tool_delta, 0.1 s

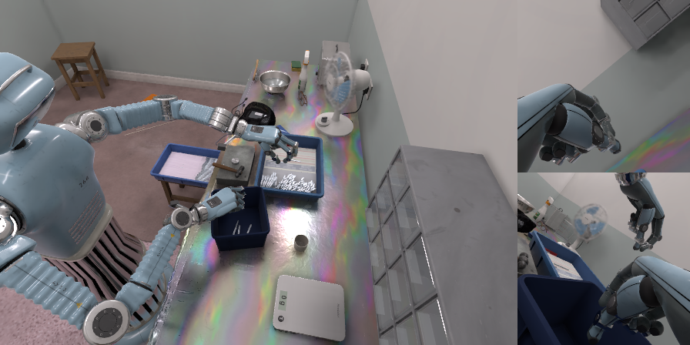R -63 816 591, 27 94 21, 73 -34 60, 17, tips 17 60 127, 17 118 128, 7 70 81, -9 63 71, -21 61 63. L 95 681 693, 36 93 -9, -90 37 20, 16, tips 25 -79 126, 25 -103 127, 7 -119 127, -9 -63 65, -21 -61 57. Camera 953, 2 74 68, 100 -3 0

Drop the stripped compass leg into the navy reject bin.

R500503493500500500498t500502500i500500500m500499500r500500499l501500500 L500500500500500500501t500501500i500500500m500501500r500500500l500500500
